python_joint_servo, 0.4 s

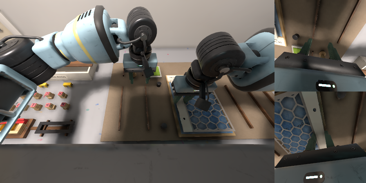R joints 117 46 -81 130 -89 96 -97, 391 -172 52, 0 0 -100, -2 100 0, 29. L joints 118 11 -79 94 -94 100 -97, 479 -10 68, 0 0 -100, -2 100 0, 54. Torso joints 329. Base. Head 0 57. Camera 209 0 396, 54 0 -84, 0 -100 0
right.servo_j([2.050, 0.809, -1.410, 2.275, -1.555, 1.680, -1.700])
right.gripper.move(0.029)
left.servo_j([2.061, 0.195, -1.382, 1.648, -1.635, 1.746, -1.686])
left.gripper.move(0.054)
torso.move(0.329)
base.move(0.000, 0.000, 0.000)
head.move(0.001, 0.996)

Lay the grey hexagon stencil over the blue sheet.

right.servo_j([2.014, 0.812, -1.433, 2.279, -1.606, 1.658, -1.703])
right.gripper.move(0.019)
